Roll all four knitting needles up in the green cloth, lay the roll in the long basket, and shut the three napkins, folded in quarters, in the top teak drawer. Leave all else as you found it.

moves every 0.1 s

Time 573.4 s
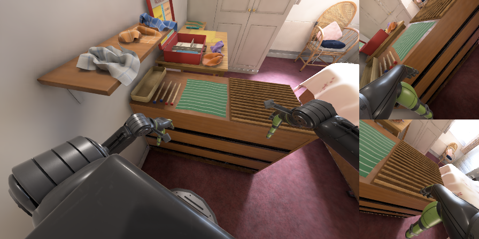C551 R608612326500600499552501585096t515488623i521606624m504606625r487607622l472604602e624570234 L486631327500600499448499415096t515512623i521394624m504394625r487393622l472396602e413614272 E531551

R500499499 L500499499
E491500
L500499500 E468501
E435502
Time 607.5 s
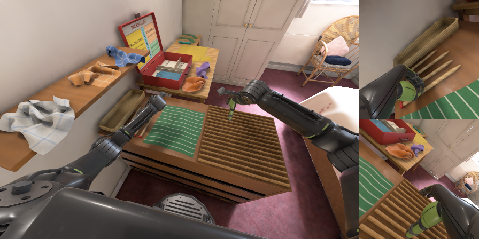C550 R564612361500600499521501598096t515488623i521606624m504606625r487607622l472604602e610570279 L449646371497600501595503469000t515457624i524448625m506449625r490459560l479460554e430608301 E512550

Le525516488
Le527514488
Le529512488
Le530511489
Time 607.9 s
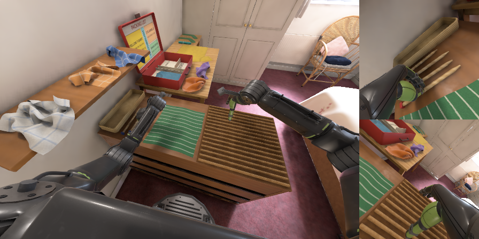C550 R564612361500600499521501598096t515488623i521606624m504606625r487607622l472604602e610570279 L449646371497600501595503469000t515457624i524448625m506449625r490459560l479460554e441615295 E512550

Le525507492
hold
hold
hold
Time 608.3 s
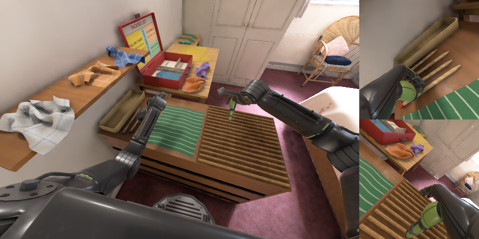C550 R564612361500600499521501598096t515488623i521606624m504606625r487607622l472604602e609570279 L449646371497600501595503469000t515457624i524448625m506449625r490459560l479460554e447617293 E512550

L499500500m500501500
L499501500501500501500t500499500i499500500m500499500r500500502l500500502
L499501499501500502500t500505500i500495500m500494500r500501504l501501503
L499502499t500507500i500494500m500494500r500501505l501502503
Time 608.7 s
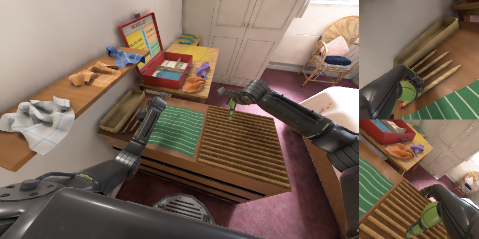C550 R564612361500600499521501598096t515488623i521606624m504606625r487607622l472604602e610570279 L448647371496600502595505469000t515458624i524447625m506448625r490459561l478460556e447617293 E512550

L499502500500499501500t500511500i500491500m500491500r500501503l500501503
L499502500501499501500t500507500i500494500m500495500r500500502l500500502
L500502500501500501500t500508500i500493500m500493500
L500503499
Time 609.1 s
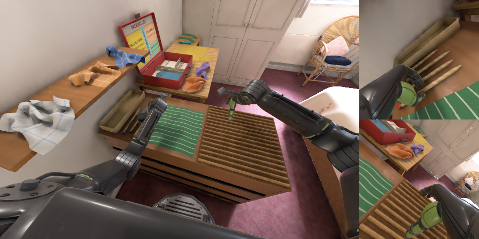C550 R564612361500600499521501598096t515488623i521606624m504606625r487607622l472604602e610570279 L448648371493600502595507470016t515469624i524438625m506438625r490460566l479461559e448617292 E512550

L500503499
L500504499
L500504499
L500504499
